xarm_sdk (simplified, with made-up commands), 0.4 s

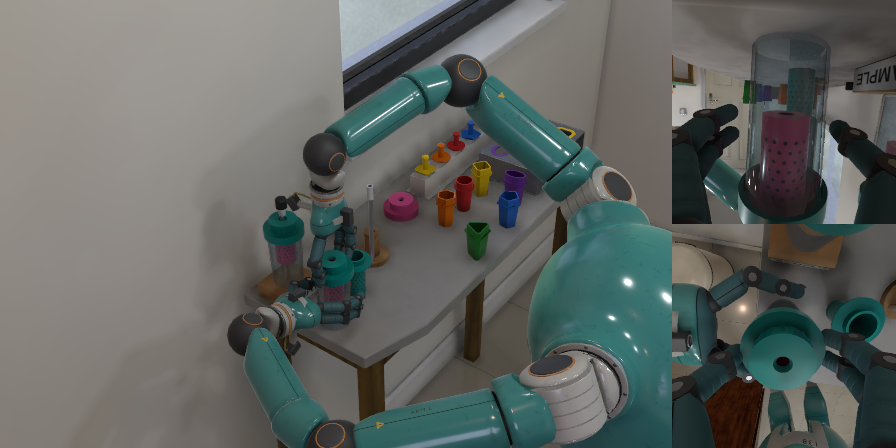R 537 -51 937, 0 0 -100, -16 -99 0, 68, tips 0 -45 145, 12 41 146, -12 41 147. L 534 -53 871, -34 -90 -27, 94 -35 0, 86, tips 0 52 146, 12 -50 147, -12 -51 147. Base. Camera 73 1164 1972, 28 -76 -59, -95 -32 -5
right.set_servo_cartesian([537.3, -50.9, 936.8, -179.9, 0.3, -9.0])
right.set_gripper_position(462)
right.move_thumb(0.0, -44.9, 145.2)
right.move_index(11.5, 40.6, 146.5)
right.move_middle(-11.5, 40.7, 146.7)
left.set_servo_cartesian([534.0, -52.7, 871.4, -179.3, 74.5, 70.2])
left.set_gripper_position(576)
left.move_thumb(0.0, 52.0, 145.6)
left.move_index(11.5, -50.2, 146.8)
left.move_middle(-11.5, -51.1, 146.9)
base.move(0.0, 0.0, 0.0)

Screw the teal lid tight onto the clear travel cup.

right.set_servo_cartesian([537.2, -50.8, 958.2, -179.5, 0.3, -9.0])
right.set_gripper_position(361)
right.move_thumb(0.0, -8.0, 136.2)
right.move_index(11.5, 10.9, 140.5)
right.move_middle(-11.5, 9.9, 139.8)
left.set_servo_cartesian([530.5, -60.3, 875.4, -179.1, 76.6, 70.4])
left.set_gripper_position(581)
left.move_thumb(0.0, 52.4, 145.4)
left.move_index(11.5, -50.6, 146.8)
left.move_middle(-11.5, -51.5, 146.8)
base.move(-0.1, -0.2, 0.0)
